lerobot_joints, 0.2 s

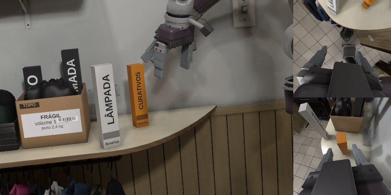R joints -16 41 6 76 66 36 -94, 619 94 224, 38 67 -64, 87 -49 1, 64. L joints 32 4 3 121 20 42 -55, 380 325 238, 28 -10 -96, -17 -98 6, 94. Torso joints 995. Camera -343 1411 449, 59 -78 -21, -81 -58 -9
{"right_j1.pos": -15.7, "right_j2.pos": 41.0, "right_j3.pos": 6.2, "right_j4.pos": 75.7, "right_j5.pos": 66.4, "right_j6.pos": 36.1, "right_j7.pos": -94.2, "right_grip.pos": 68, "left_j1.pos": 31.8, "left_j2.pos": 4.5, "left_j3.pos": 3.1, "left_j4.pos": 121.2, "left_j5.pos": 20.5, "left_j6.pos": 42.3, "left_j7.pos": -55.1, "left_grip.pos": 100, "t1.pos": 995.0}

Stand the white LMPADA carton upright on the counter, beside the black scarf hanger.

{"right_j1.pos": -14.0, "right_j2.pos": 37.2, "right_j3.pos": 6.3, "right_j4.pos": 78.7, "right_j5.pos": 64.7, "right_j6.pos": 38.0, "right_j7.pos": -93.6, "right_grip.pos": 68, "left_j1.pos": 34.5, "left_j2.pos": 8.3, "left_j3.pos": 4.0, "left_j4.pos": 115.8, "left_j5.pos": 32.3, "left_j6.pos": 41.4, "left_j7.pos": -70.5, "left_grip.pos": 100, "t1.pos": 994.9}
